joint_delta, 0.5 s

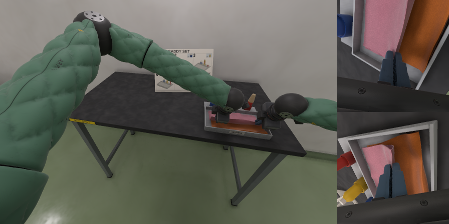R joints 98 82 -106 133 -123 70 -23, 635 -429 57, 50 -8 -86, -85 14 -51, 2. L joints 108 4 -112 109 68 -69 14, 666 -238 58, 50 -9 -86, -85 13 -51, 2. Torso joints 593. Base. Camera 147 -3 513, 77 3 -63, 3 -100 0

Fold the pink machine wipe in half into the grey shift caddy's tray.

R479516492526427478537519 L498491483526437486555521 B500500500
